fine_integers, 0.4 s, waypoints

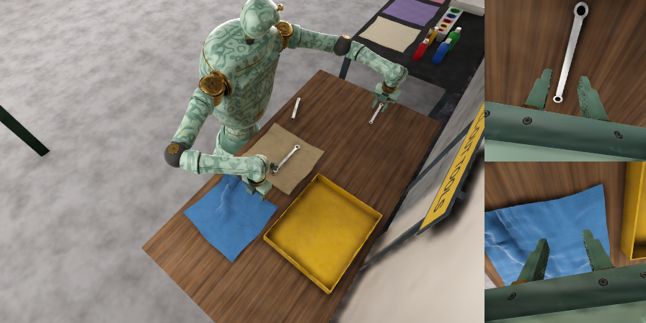R 448 -399 105, 0 0 -100, 100 0 0, 48. L 616 402 56, 0 -1 -100, 100 8 0, 37. Base. Camera 760 -791 1106, -38 40 -83, 77 64 -5
44830,-39893,10505,-22184,-22220,-83,4793,61638,40209,5642,21257,23034,-116,3746,0,0,0

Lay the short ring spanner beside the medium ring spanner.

44819,-39900,10508,-22185,-22220,-83,4793,61612,40724,1146,21250,23046,-120,3746,-5,-9,-1
